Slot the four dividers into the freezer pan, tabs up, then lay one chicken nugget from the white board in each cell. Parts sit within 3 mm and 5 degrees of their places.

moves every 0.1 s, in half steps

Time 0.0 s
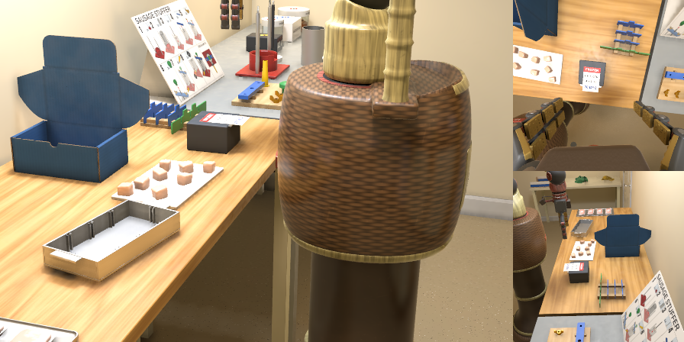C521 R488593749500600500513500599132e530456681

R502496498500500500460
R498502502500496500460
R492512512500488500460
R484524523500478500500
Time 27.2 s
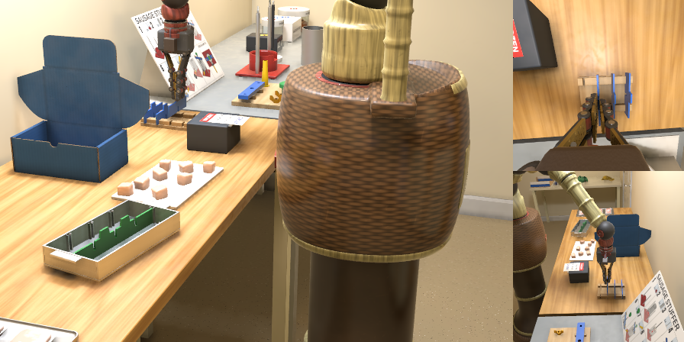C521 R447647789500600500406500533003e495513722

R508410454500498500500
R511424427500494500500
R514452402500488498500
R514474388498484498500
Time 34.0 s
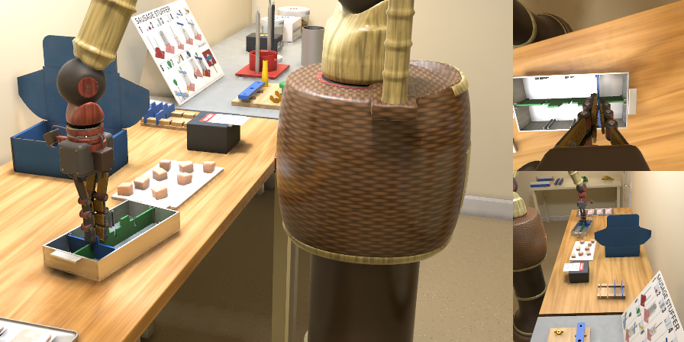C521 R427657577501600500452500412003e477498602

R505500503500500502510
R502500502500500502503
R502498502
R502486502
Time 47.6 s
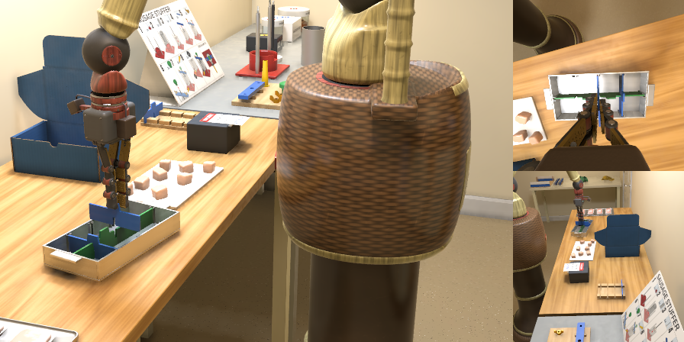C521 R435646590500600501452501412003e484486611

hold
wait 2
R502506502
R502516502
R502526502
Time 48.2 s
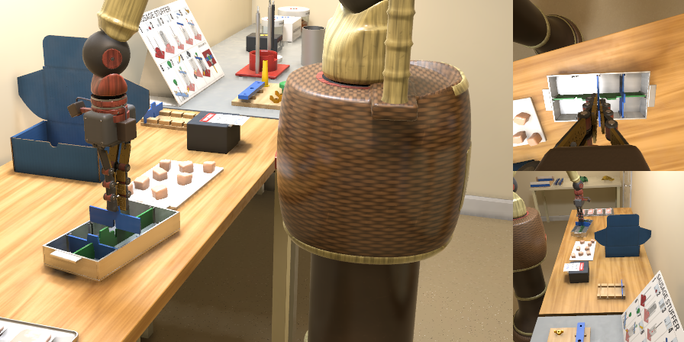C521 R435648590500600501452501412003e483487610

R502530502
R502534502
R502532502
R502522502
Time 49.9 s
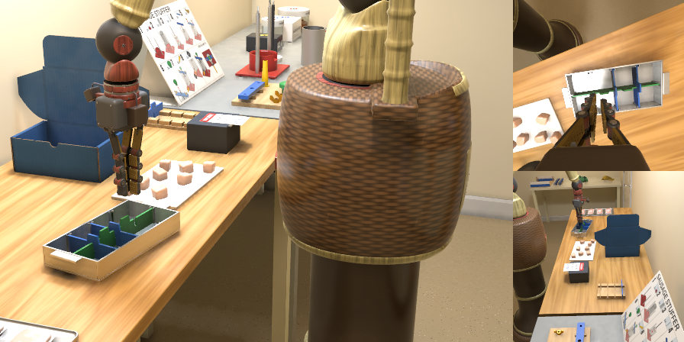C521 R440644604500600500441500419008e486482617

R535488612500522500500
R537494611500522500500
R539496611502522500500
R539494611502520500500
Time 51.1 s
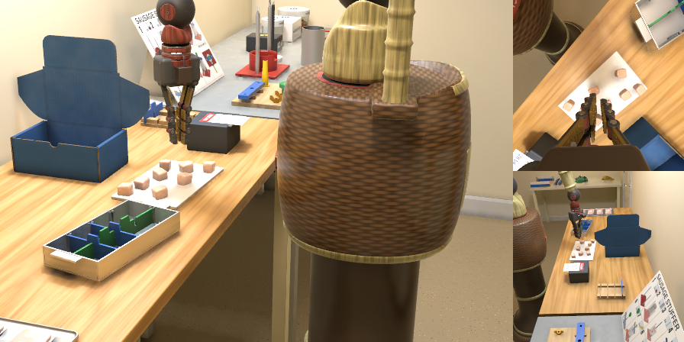C521 R458641673499600499412499453008e496474659

R510496618504520497500
R503494617504520497500
R500494618502522500500
R496494619502522500500
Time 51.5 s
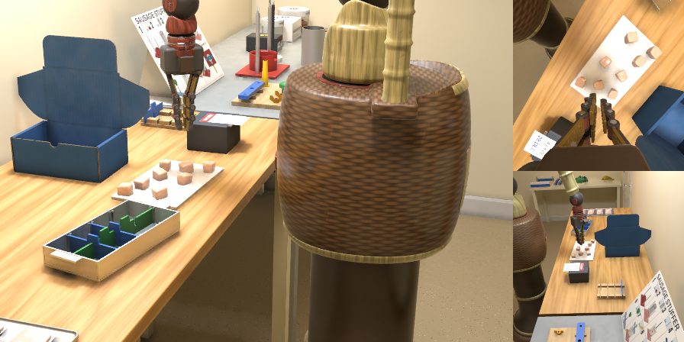C521 R459641697500600499406500467008e498476673

R491494618502520500500
R487494616504520499500
R483494615504522499500
R478494614502522500500
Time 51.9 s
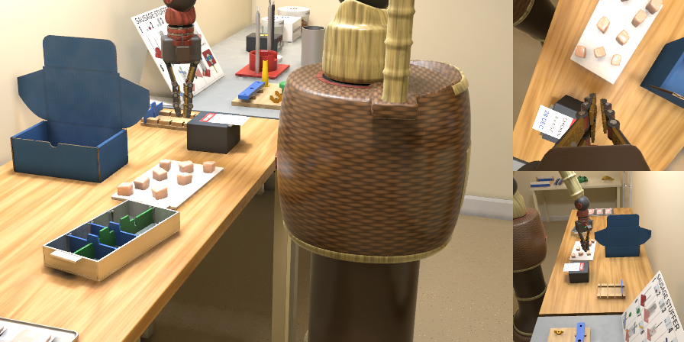C521 R456640721500600499402500481008e498480685

R474494613502520500500
R470494611502520502500
R467492610502520502500
R465492606502522500500
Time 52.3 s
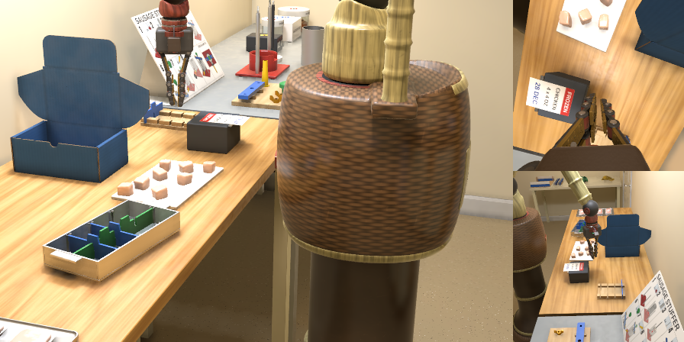C521 R449639744500600499400500496008e497487697

R461492607504522499500
R459492605504520501500
R458492603502520502500
R458492603502520502500
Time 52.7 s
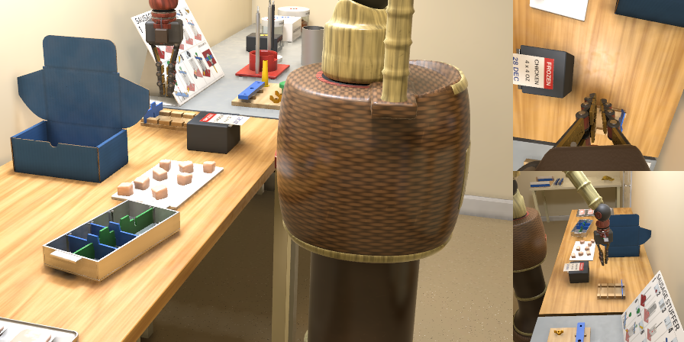C521 R441638766500600499401501511008e494496707

R458494603502522502500
R458496603502522502500
R460502603502520502500
R464518592502518500500
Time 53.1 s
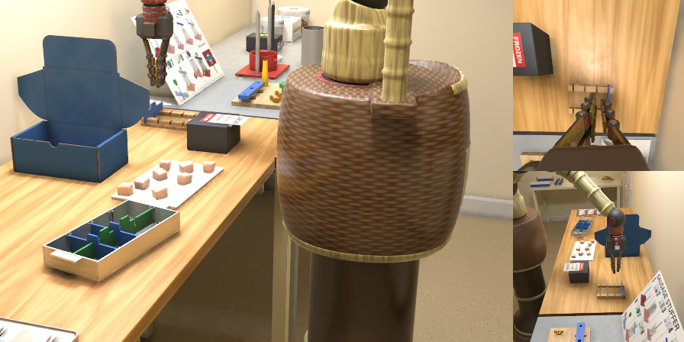C521 R432639788500600500403500525008e490511718

R472540570502518502500
R483548542502514502500
R495538515
R500518500
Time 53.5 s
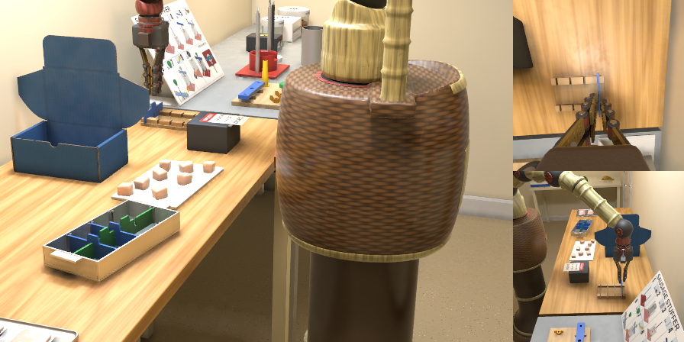C521 R429648797501600500405501533008e487527724

R503506495
hold
hold
hold
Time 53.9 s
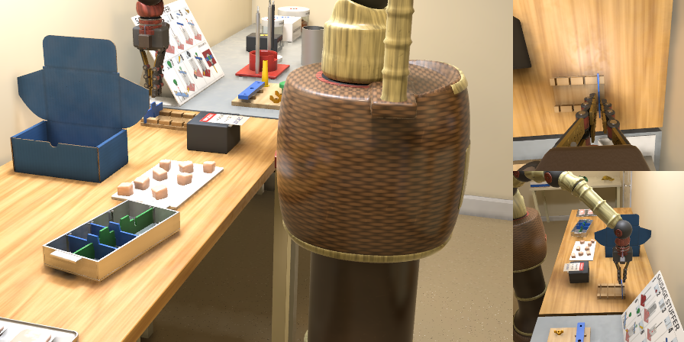C521 R429649797500600500405500533008e487528724

hold
hold
hold
R503496495
R502496491
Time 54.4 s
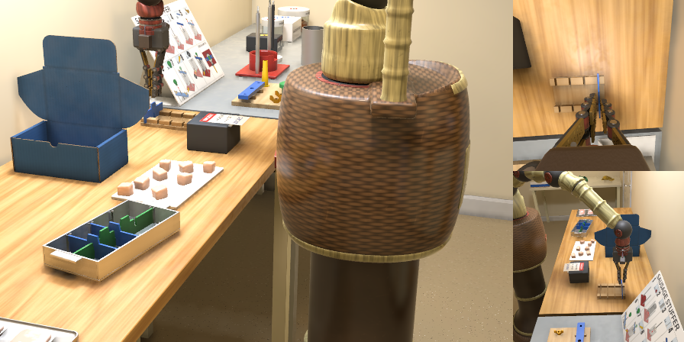C521 R429649796500600500405500533008e487528724

R502496491
R501494494
hold
R502494498
hold
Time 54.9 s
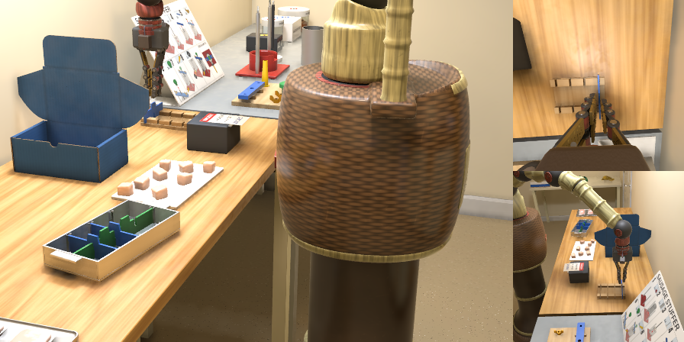C521 R429649796500600500405500532008e487527724

R502502498500500500508
R502514500
R502528502
R502532502
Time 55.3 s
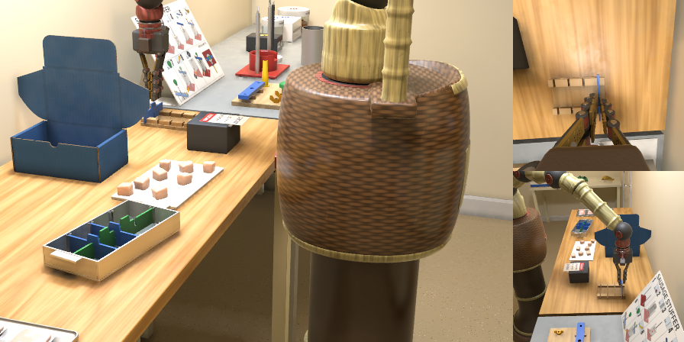C521 R429652796500600500405500532010e487531724

R502524500
hold
R503498495
hold
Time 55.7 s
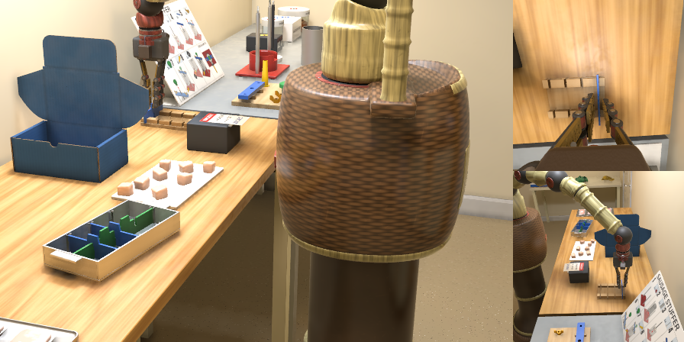C521 R428656796500600500405500532016e487533725

hold
hold
hold
hold
R502496498500500500484
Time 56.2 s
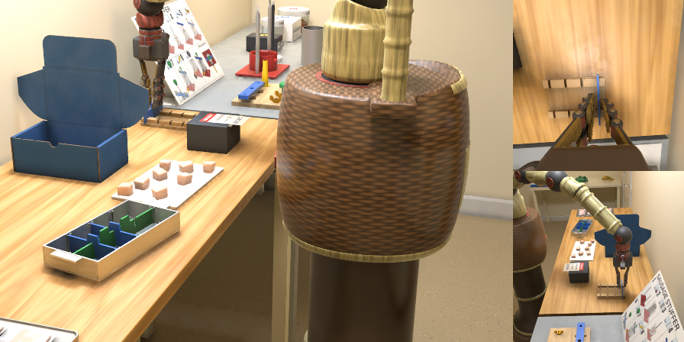C521 R429656796500600500405500532016e486534725

hold
hold
hold
hold
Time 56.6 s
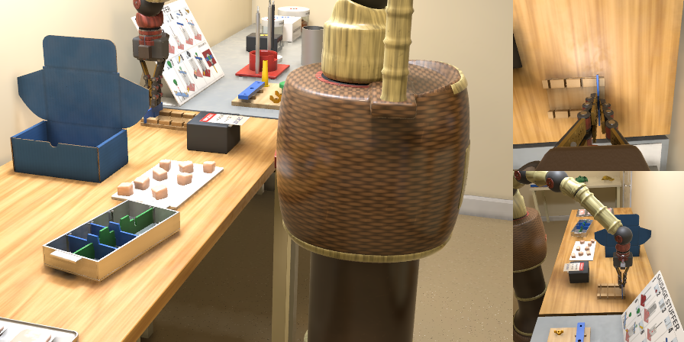C521 R428656796500600500405500532004e486534725

hold
hold
hold
R503492495
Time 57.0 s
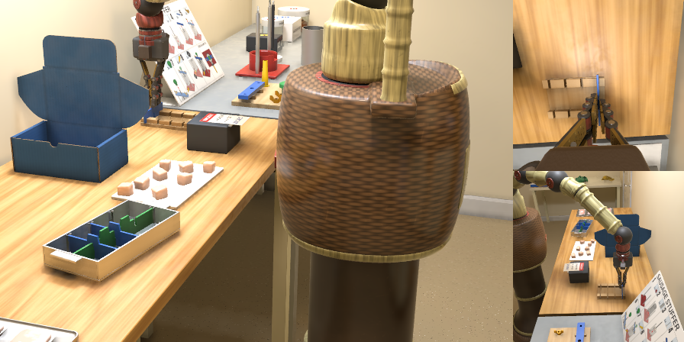C521 R428656796500600500405500532003e486534725

R503472495
R503446495
R506418487
R511406472
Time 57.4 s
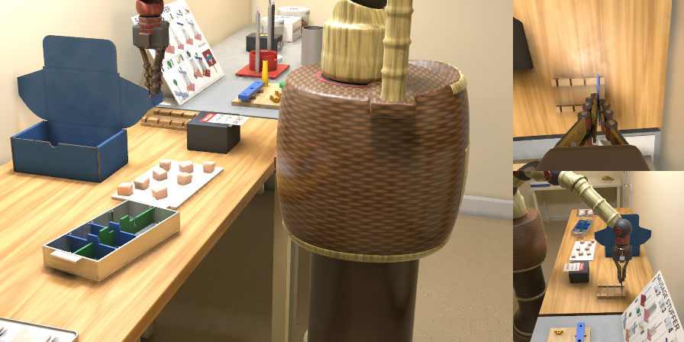C521 R429645795500600501405500532003e487526723

R518412444500496500500
R527432416500492500500
R536462396498486498500
R536480389498480498500
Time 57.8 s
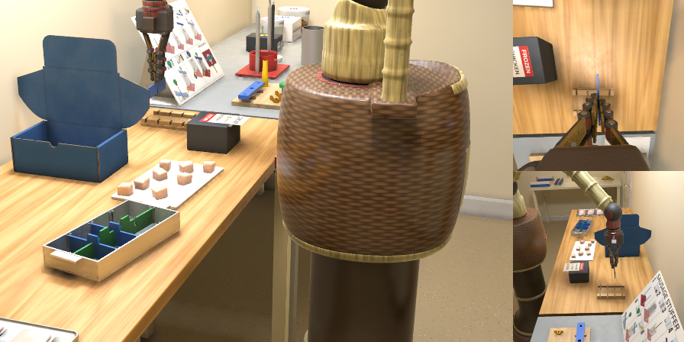C521 R434633778500600501403499526003e491504714

R536492388498476498500
R536494388498476498500
R536492386498476498500
R536492386498476498500
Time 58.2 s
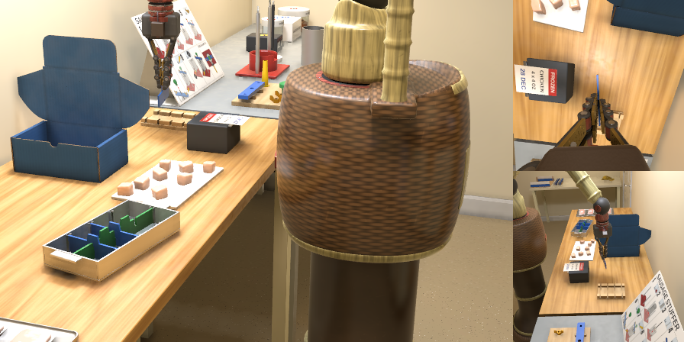C521 R441633755500600501400500509003e494491702

R534492386500476500500
R532494386500476500500
R529494385498476500500
R527494383498476498500
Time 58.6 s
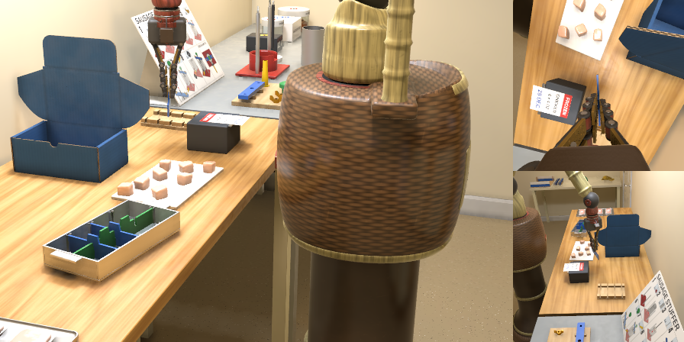C521 R447632731499600501400500492003e498481690

R523492384498476498500
R519492385498476498500
R517494383498476500500
R515494383498476500500
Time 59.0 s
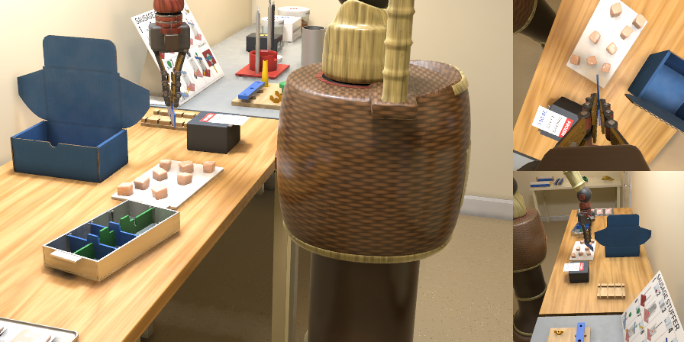C521 R451631708500600501403500475003e499474678

R513494382498476500500
R509492382498476500500
R504492381498476500500
R502494382498476498500
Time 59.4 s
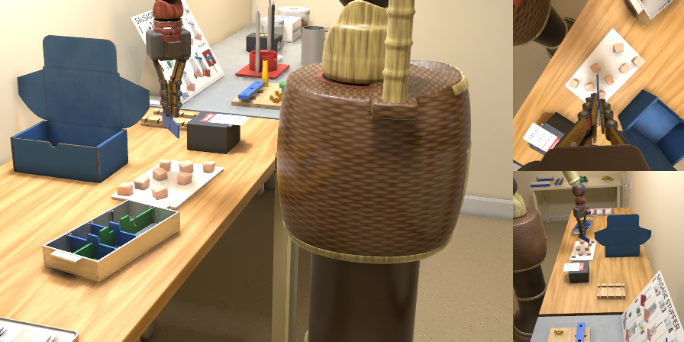C521 R452630683500600501409500458003e501470665

R499494382498476498500
R497494383498476500500
R493492383498476500500
R491494384496476501500
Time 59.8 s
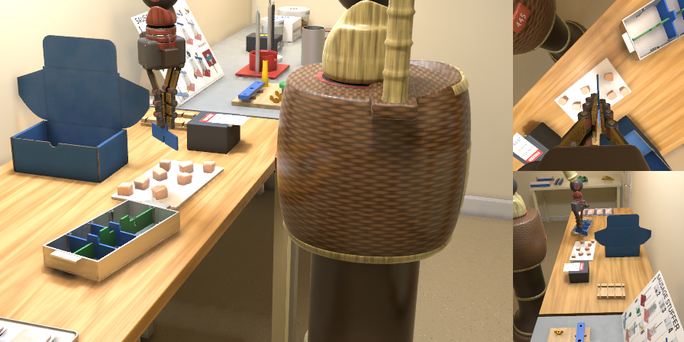C521 R451630659500600502418501443003e500468652

R487494384496476501500
R485494385498476500500
R483492385498476500500
R483494385496476501500
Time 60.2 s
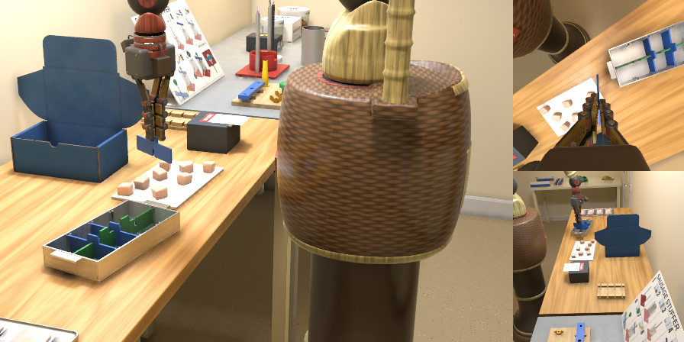C521 R447629636500600502429501430003e499468639

R483494385496476499500
R483496385498476498500
R481508388498476500500
R485528395496476501500
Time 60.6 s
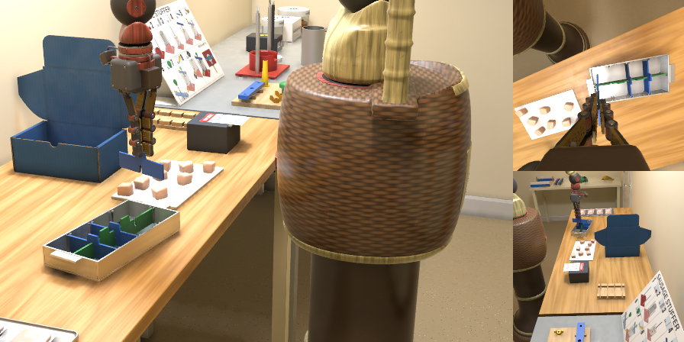C521 R444630612500600502442502419003e497470627

R488554423496478501500
R492570455498482500500
R497562482498488500500
R497538494
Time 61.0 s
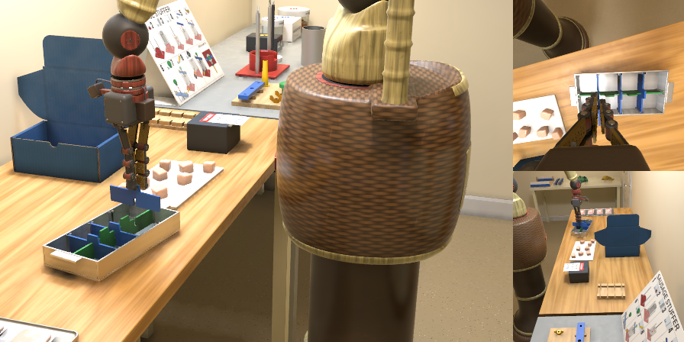C521 R442643603501600501452501412003e489480619

R500516502
R505506503
hold
hold
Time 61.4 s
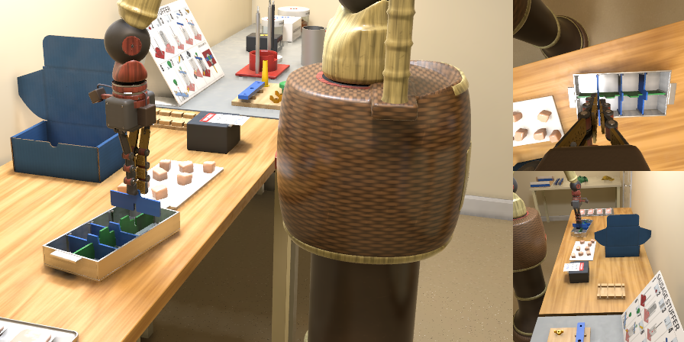C521 R442645603500600501452501413003e487481618

hold
hold
hold
R501496506
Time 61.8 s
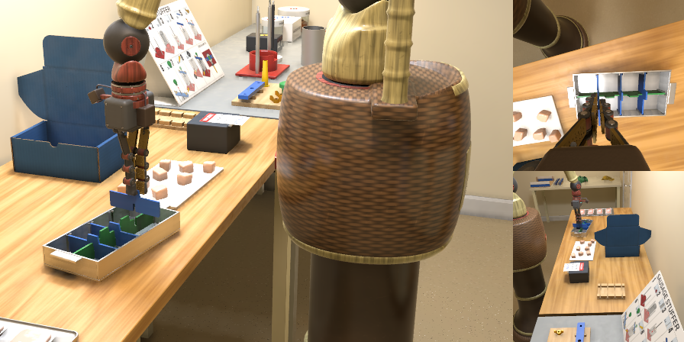C521 R442645603500600501452501413003e487481618

R501498508
R501498506
hold
hold
hold
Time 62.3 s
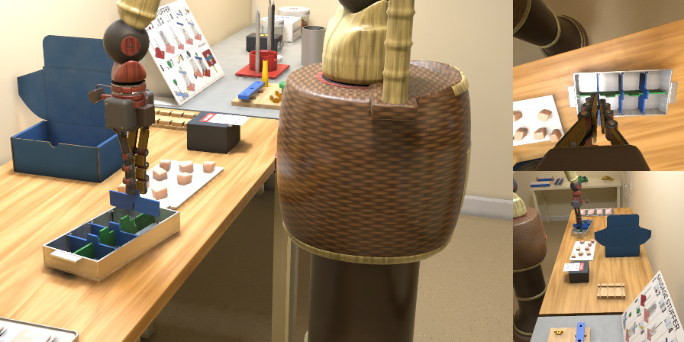C521 R442645604500600501452501413003e487482618

R502504502
R500514502
R500520502
R500520502
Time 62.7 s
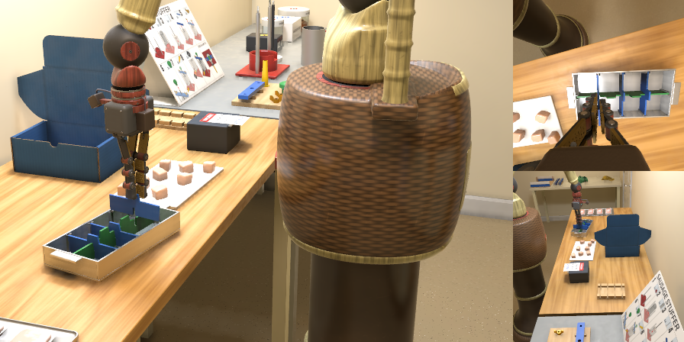C521 R442648604501600501452501413003e485484618

R502524502
R504528501
R504530501
R502528502
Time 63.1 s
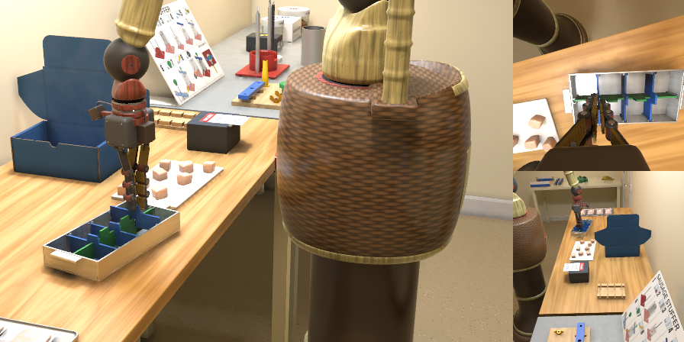C521 R442654604500600501451501413003e482488617

R502518502
hold
R502498502
hold
hold
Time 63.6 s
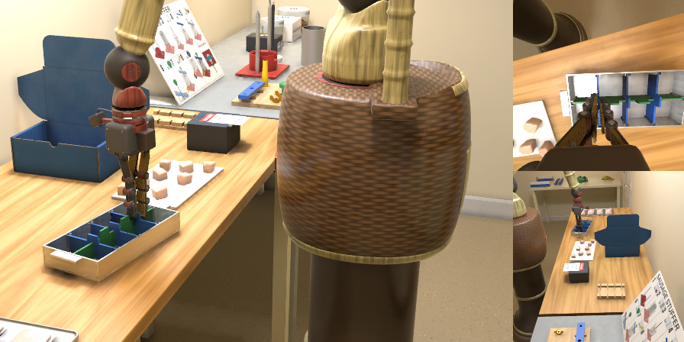C521 R442657604500600501451501413003e481490616

R502498502500500500510
R502498502500500500503
R502490502
R502478502
R501464518500502502500
R505454548500506500500
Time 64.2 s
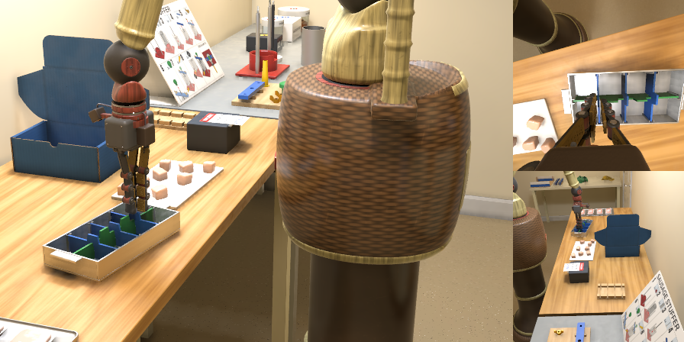C521 R442653605500600501451501413008e483488618

R507458580500508500500
R508474600500510500500
R508492610500510500500
R509500612500510500500
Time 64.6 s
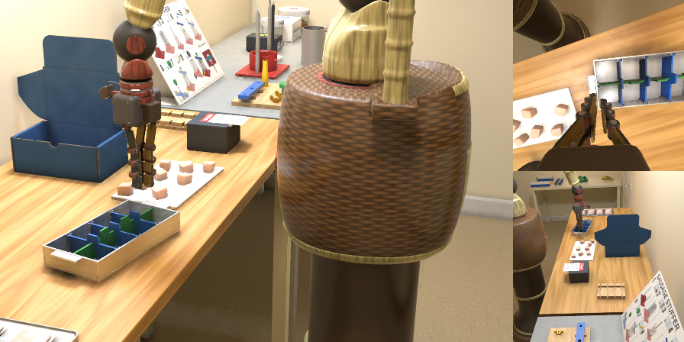C521 R443648623500600500446500416008e485482630

R509502612500510500500
R509502612502510500500
R507502613502512500500
R509502612502512500500
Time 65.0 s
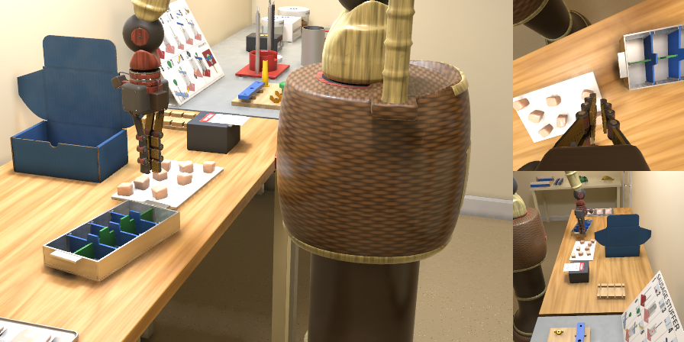C521 R444649646500600499439500420008e484482645

R509502612502510500500
R507504613502510500500
R506510607502510502500
R505518595502508502500
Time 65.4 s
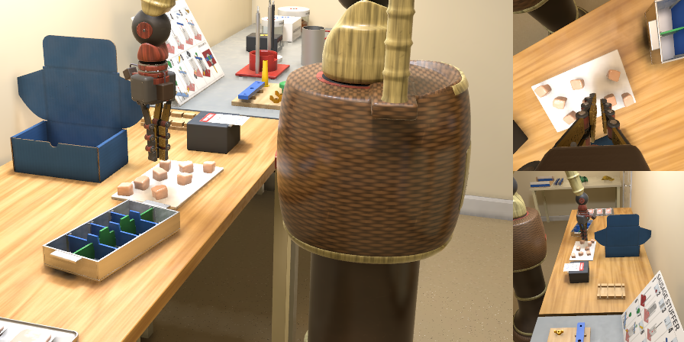C521 R446650669500600499434499425008e485484659

R506524566502506500500
R502526532
R501520508
R502510498
